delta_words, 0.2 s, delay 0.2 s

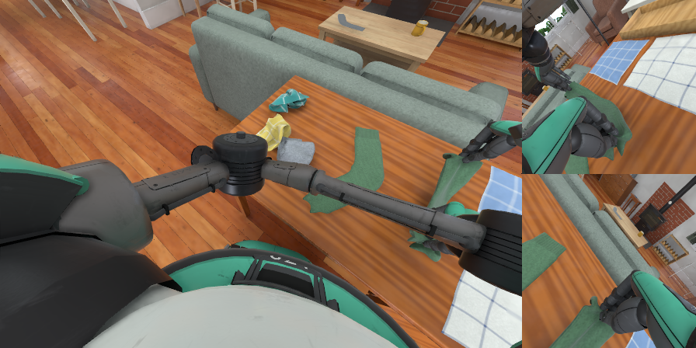R 517 388 251, 1 100 1, 26 -1 96, 0, tips 15 37 125, 21 49 125, 4 48 125, -13 47 122, -27 49 110. L 339 390 43, 0 100 -1, -91 0 -41, 0, tips 14 -40 124, 22 -50 126, 3 -48 125, -13 -47 122, -28 -49 109. Base. Head 15 55. Camera 1277, -3 88 47, 100 3 0

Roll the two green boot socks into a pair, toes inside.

R left 28 up 39 away 18 tipaway 0t505535483i499482492m500493496r500501500l500500500 L left 21 up 39 away 22 tipaway 0t505467482i497521490m502508495r500499500l500499500 B500500500
